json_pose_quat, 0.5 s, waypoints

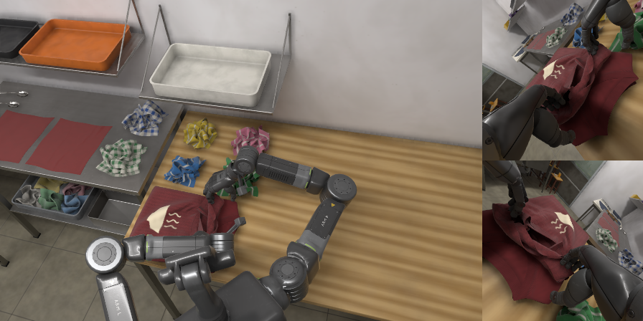R 497 -256 84, 0 0 -100, 56 83 0, 57, tips 15 11 125, 21 83 126, 4 83 125, -13 83 121, -28 86 110. L 357 -107 84, 3 1 -100, -96 -27 -3, 57, tips 15 -11 124, 21 -83 125, 4 -83 125, -12 -83 122, -27 -85 109. Base. Camera -270 46 1293, 56 -29 -78, -57 -82 -10
{"right": {"position": [0.497, -0.256, 0.084], "rotation": [0.000, 0.296, 0.955, 0.002], "gripper": 0.057, "thumb": [0.015, 0.011, 0.125], "index": [0.021, 0.083, 0.126], "middle": [0.004, 0.083, 0.125], "ring": [-0.013, 0.083, 0.121], "little": [-0.028, 0.086, 0.110]}, "left": {"position": [0.357, -0.107, 0.084], "rotation": [0.014, -0.798, 0.603, -0.010], "gripper": 0.057, "thumb": [0.015, -0.011, 0.124], "index": [0.021, -0.083, 0.125], "middle": [0.004, -0.083, 0.125], "ring": [-0.012, -0.083, 0.122], "little": [-0.027, -0.085, 0.109]}, "base": [0.000, 0.000, 0.000]}

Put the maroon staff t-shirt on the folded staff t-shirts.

{"right": {"position": [0.500, -0.245, 0.118], "rotation": [-0.008, 0.296, 0.955, -0.020], "gripper": 0.061, "thumb": [0.015, 0.009, 0.125], "index": [0.021, 0.085, 0.126], "middle": [0.004, 0.086, 0.126], "ring": [-0.013, 0.085, 0.121], "little": [-0.028, 0.088, 0.110]}, "left": {"position": [0.370, -0.103, 0.121], "rotation": [-0.001, -0.794, 0.609, 0.004], "gripper": 0.061, "thumb": [0.015, -0.008, 0.124], "index": [0.021, -0.086, 0.125], "middle": [0.004, -0.084, 0.125], "ring": [-0.012, -0.086, 0.122], "little": [-0.027, -0.088, 0.109]}}
